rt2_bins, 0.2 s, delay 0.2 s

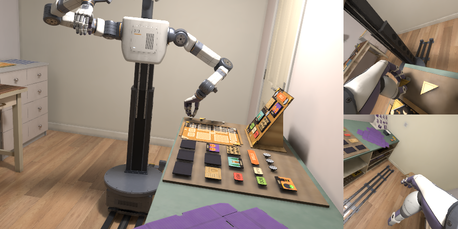R 478 -260 479, 0 0 -100, 100 0 0, 96, tips 15 -12 123, 21 106 124, 4 106 125, -13 107 122, -28 104 102. L 246 336 49, -1 -1 -100, 76 65 -1, 16, tips 15 -31 124, 24 -63 125, 6 -62 126, -10 -41 63, -21 -39 57. Base. Camera 2014 152 517, -96 3 -26, 1 99 10

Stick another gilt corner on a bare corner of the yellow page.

0 128 128 128 128 128 128 0 128 128 128 128 128 128 128 128 128 128 128 128 128 128 128 163 122 130 129 127 167 250 128 128 128 128 128 128 128 128 128 128 128 128 128 128 128 128 128 128
